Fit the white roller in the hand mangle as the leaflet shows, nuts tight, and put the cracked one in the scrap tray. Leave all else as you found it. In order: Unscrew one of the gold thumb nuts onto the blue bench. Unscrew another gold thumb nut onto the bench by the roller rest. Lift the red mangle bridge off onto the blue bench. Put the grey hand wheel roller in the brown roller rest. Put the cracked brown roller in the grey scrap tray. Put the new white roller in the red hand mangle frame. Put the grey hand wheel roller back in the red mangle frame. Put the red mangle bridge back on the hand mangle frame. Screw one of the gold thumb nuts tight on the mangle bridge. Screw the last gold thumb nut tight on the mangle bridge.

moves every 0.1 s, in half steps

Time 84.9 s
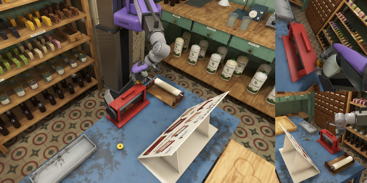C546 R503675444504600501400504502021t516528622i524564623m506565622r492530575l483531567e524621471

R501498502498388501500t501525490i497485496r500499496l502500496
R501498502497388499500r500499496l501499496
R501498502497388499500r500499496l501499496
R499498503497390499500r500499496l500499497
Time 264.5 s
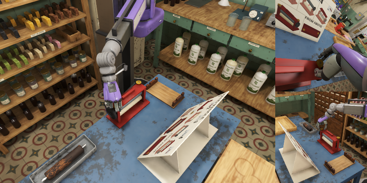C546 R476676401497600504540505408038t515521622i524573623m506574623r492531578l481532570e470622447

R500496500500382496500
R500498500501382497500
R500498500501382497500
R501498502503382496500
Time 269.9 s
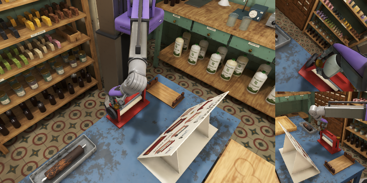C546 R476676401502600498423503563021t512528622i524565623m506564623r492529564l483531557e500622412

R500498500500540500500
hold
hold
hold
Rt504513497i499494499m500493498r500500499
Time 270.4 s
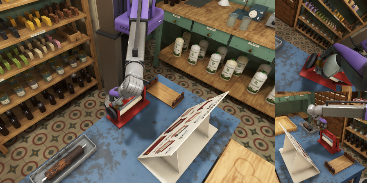C546 R476676401502600497435503576021t515528622i524564623m506565623r492529564l483531557e497622409

Rt499500500i499500500m499500500r500500499l500500499
Rt500499500i500501500m500501500r499500500l499500500
Rr499500500l500500501
Rt501500500i500501500m500501500r500500501l500500501
Rt501499500m500501500r501500500l501500500
Rt501495500i500504500m500505500l501500501
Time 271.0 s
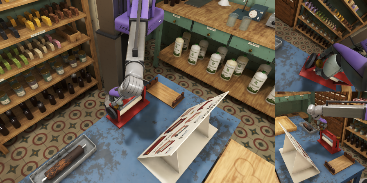C546 R476676401502600497435503576026t514526622i525567623m506567624r492528565l482531557e497622409

R501494502500498500500t501492499i499509499m500508499r500500504l501500505
R501478502500492500500t500494500r499502509l500500509
R500458500500482500500t500498500i499505500r499502509l500499508
R502432499505462506500r500501505l500501507
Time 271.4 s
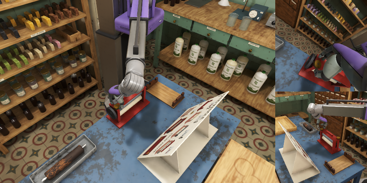C546 R476671401502600498430503571041t515519622i524575622m506575623r491530573l482531564e498619410

R503414501510442513500r500501503l500502504
R505412502514428525500r500501503l500502504
R507418501514418535500
R508422503511416543500r500501502
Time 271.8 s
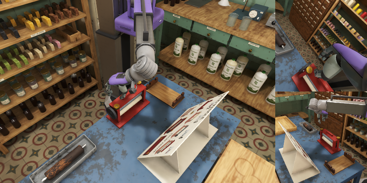C546 R476653401485599504405485528040t515520622i523575623m506575623r492531577l482532568e510608419

R507430506505418544500l500500502
R505452506499428536500
R504476505497440526500
R502502504496460515500l500500501
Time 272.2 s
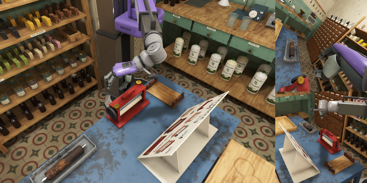C546 R476643401462592491411461478040t515520622i523575623m506575623r492532578l482532570e517608440

R500518504496476506500
R499516503498488501500
R501506502498494501500
hold
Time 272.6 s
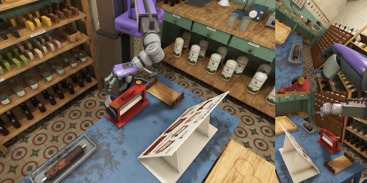C546 R476646401460591486415458468040t515520622i523575623m506575623r492532578l482532570e516611445

R501500502
hold
hold
hold
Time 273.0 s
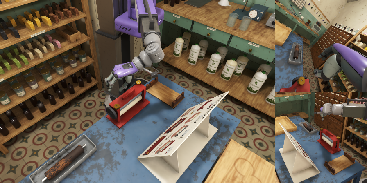C546 R476646401460590485415457468040t515520622i523575623m506575623r492532578l482532570e517611446

hold
hold
hold
hold
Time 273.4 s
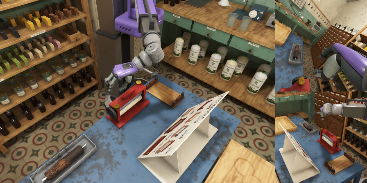C546 R476646401460591485415457468040t515520622i523575623m506575623r492532578l482532570e517611446

done
